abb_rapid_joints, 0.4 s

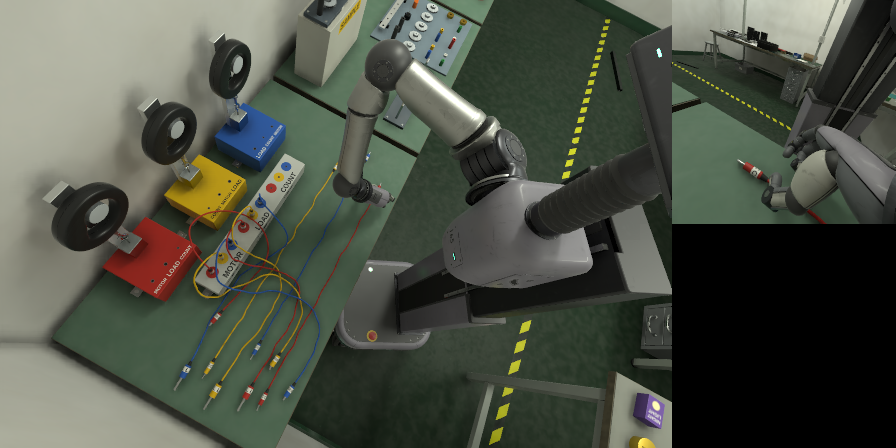R joints 110 33 14 120 -56 -58 -104, 202 -245 34, -21 -48 -85, -92 39 1, 14, tips 14 21 91, 14 58 91, 5 37 62, -8 34 56. Torso joints 815. Base. Camera 474 205 891, -15 -36 -92, -99 -2 17
MoveAbsJ [110.3,33.2,13.9,119.8,-55.8,-58.0,-103.5], vmax, fine, tool0;
g_MoveTo 13.8;
Set_thumb [13.9,20.9,90.5];
Set_index [14.1,58.1,91.2];
Set_middle [5.4,36.6,62.0];
Set_ring [-8.1,33.8,55.8];
Set_torso [814.6];
Set_base [0.0,0.0,0.0];

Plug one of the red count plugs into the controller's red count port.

MoveAbsJ [108.8,33.7,13.2,118.5,-56.4,-57.2,-104.4], vmax, fine, tool0;
g_MoveTo 10.6;
Set_thumb [13.9,23.9,90.5];
Set_index [14.1,55.1,91.2];
Set_middle [5.4,37.0,61.8];
Set_ring [-8.1,33.5,55.9];
